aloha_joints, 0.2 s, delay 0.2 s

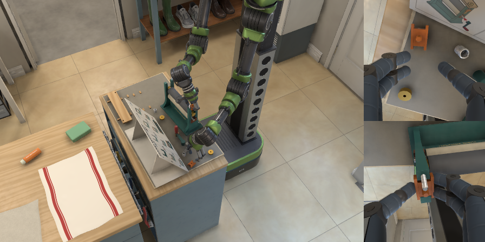R joints -46 30 81 32 -93 139, 426 225 1079, -15 -10 -98, 14 -99 8, 21, tips 0 -19 145, 12 19 146, -12 19 146. L joints 32 15 79 40 -99 80, 517 415 926, 4 2 -100, 32 -95 -1, 38, tips 0 28 146, 12 -27 147, -12 -27 147. Torso joints 780. Base. Camera 1028 1337 2571, -27 -55 -79, -89 46 -2
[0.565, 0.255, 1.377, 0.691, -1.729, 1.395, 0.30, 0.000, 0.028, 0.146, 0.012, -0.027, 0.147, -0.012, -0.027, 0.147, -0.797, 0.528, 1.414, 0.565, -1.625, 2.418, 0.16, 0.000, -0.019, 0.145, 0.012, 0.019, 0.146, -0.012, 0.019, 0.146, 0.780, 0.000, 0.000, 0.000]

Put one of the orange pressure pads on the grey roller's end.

[0.565, 0.255, 1.376, 0.691, -1.729, 1.395, 0.30, 0.000, 0.028, 0.146, 0.012, -0.027, 0.147, -0.012, -0.027, 0.147, -0.801, 0.517, 1.353, 0.554, -1.572, 2.385, 0.05, 0.000, -0.009, 0.142, 0.012, 0.011, 0.144, -0.012, 0.011, 0.143, 0.780, 0.000, 0.000, 0.000]
